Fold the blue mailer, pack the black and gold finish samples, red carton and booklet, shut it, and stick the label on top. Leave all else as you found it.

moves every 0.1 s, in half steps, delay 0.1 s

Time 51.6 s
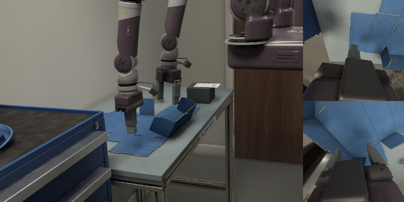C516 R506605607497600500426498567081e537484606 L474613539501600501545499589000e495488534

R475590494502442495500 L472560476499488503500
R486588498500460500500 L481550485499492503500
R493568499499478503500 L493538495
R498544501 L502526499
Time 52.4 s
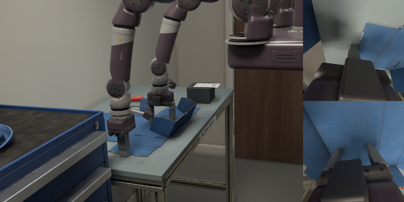C516 R501625606500600500408500540081e532505605 L470627535500600500540500592000e491502531

hold
hold
L501502502
L501504502
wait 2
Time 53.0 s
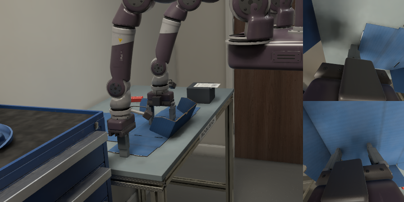C516 R501625606500600500408500540081e532505605 L469627535499600500540500592000e491502531

R503514501 L502502508500502500500
R503520501 L504500513
L505500515500502500500
L506500513
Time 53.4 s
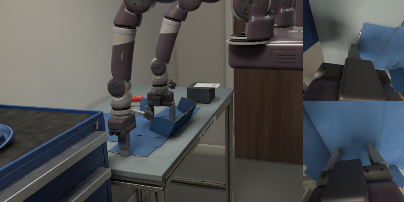C516 R501625606500600500408500540081e532506606 L470627536499600500541500591000e491502533

L505496511503500496500
L505490511509500496500
L505488511514500493500
R504522500 L505490511518500491500
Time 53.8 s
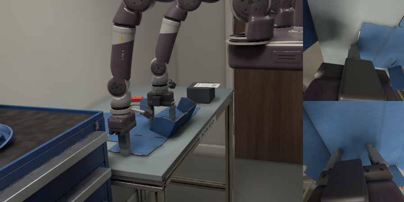C516 R501625606500600500408500540081e532506606 L470625537502600505541495591000e491501531

L505490511520500490500
L504490509520500490500
L505490511520502490500
L505488511520500490500
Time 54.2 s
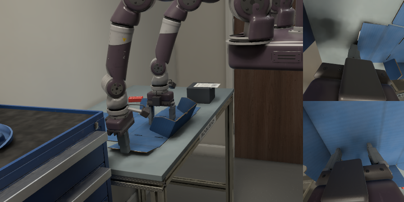C516 R501625606500600500408500540080e532506606 L470623537508598518540480589000e491501525

L506488513520500490500
L506488513520500490500
L508482516523500489500
L511478523529500486500
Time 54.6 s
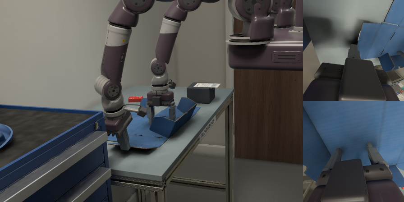C516 R501625606500600500408500540080e532506606 L471620538514594532539465585000e491502520

L515474535527500487500
L521474548523500489500
L523478551516500492500
L523486547509500496500
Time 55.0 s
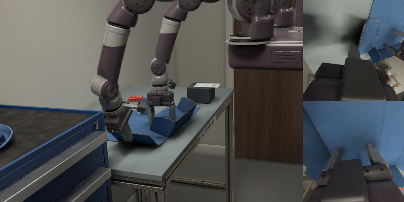C516 R501625606500600500408500540080e532506606 L474615547521586547535449578000e491502519

L517508534
L511532522
L507544514492500502500
L504538509485500505500
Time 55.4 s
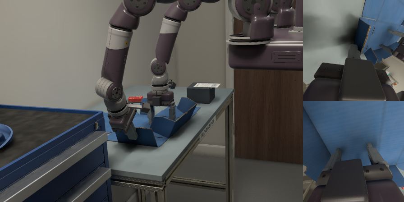C516 R501625606500600500408500540080e532506606 L477620551521586546535450579000e492505523

L506504513487500506500
L509466518491500504500
L511446528495500503500
L517444539496500502500
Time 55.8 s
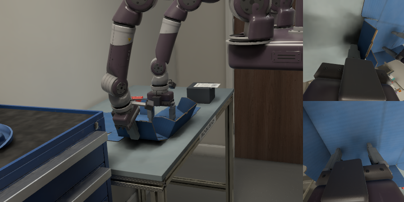C516 R501625606500600500408500540080e532506606 L479615555517590539537457582000e494498529

L521450548496500502500
L526458557496500500500
L527472560494500501500
L527482560493500504500
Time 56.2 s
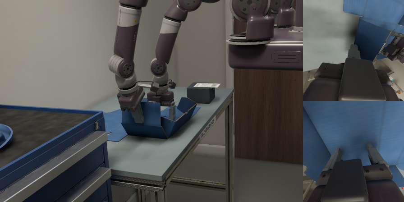C516 R501625606500600500408500540080e532506606 L483606566515592536538461584000e499487538

L526492552493500504500
L520500541494502501500
L511504523496502500500
hold
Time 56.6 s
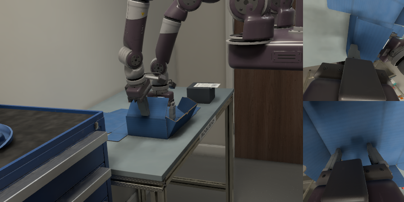C516 R501625606500600500408500540080e532506605 L487604575513594531539466586000e502485546

L503504501
hold
L500504496
L491508478497500499500
L478514455496498500500
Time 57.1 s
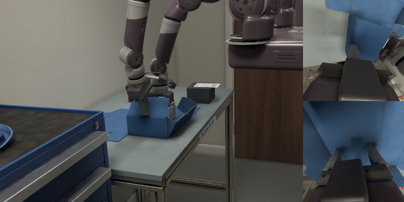C516 R501625606500600500408500540080e532506605 L487604574513594531539466586000e502485545

L466522439494498501500
L455526435493498504500
L437526453487498506500
L423522475482498509500
